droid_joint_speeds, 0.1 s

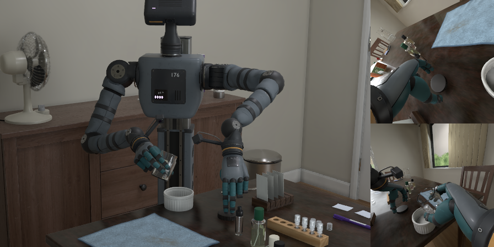R joints 21 21 -45 112 -8 -39 82, 497 52 105, 41 71 -58, 89 -16 44, 41, tips 16 17 124, 24 72 125, 6 75 125, -10 44 56, -22 42 51. L joints 97 43 -122 82 61 -42 65, 579 241 40, 1 2 -100, -99 -11 -1, 75, tips 15 -1 124, 24 -92 125, 7 -91 125, -10 -40 66, -22 -39 60. Torso joints 646. Camera 2169 300 641, -97 -11 -23, -12 99 1

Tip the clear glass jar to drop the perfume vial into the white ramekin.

[1.22, 0.41, -0.91, -0.91, 1.30, 1.06, -0.63, 0.73, 0.000, 0.000, 0.000, 0.000, 0.000, 0.000, 0.000, 0.000, 0.000, 0.000, 0.000, 0.000, 0.000, 0.000, 0.000, 0.09, 0.04, 0.04, 0.04, 0.15, -0.06, -0.15, 0.23, 0.000, 0.000, 0.000, 0.000, 0.000, 0.000, 0.000, 0.000, 0.000, 0.000, 0.000, 0.000, 0.000, 0.000, 0.000, 0.000]
